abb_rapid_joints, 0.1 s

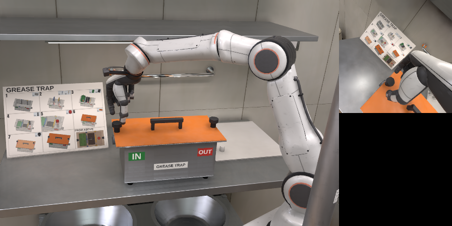R joints -23 19 84 -36 52 24, 712 235 256, 0 1 -100, 100 -7 0, 44, tips 21 21 176, 21 112 178, 8 61 105, -14 58 94, -30 56 84. Torso joints 518. Base. Camera -352 786 761, 74 -55 -38, -58 -81 5
MoveAbsJ [-22.9,18.6,84.3,-35.8,52.3,24.5], vmax, fine, tool0;
g_MoveTo 44.3;
Set_thumb [21.1,21.1,176.3];
Set_index [21.4,111.9,178.1];
Set_middle [8.4,61.5,105.0];
Set_ring [-13.9,57.5,93.7];
Set_little [-30.1,55.7,84.2];
Set_torso [517.9];
Set_base [0.0,0.0,0.0];

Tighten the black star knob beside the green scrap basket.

MoveAbsJ [-23.2,12.4,89.9,-35.9,53.2,24.1], vmax, fine, tool0;
g_MoveTo 45.0;
Set_thumb [21.1,20.4,176.3];
Set_index [21.4,112.3,178.1];
Set_middle [8.4,61.5,105.1];
Set_little [-29.6,55.8,84.3];
